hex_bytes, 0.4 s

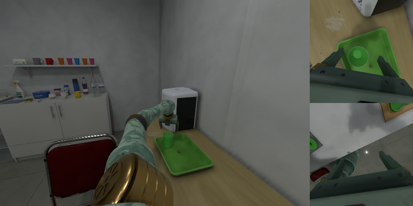R 249 336 -407, 1 100 -1, 5 -1 -100, 102. L 101 426 781, 13 92 38, 96 -2 -28, 102. Base. Head 85 17. Camera 572, 0 29 96, 100 0 0

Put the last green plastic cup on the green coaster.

80080080080080080012C75D7C68AD800800800123800800800800800
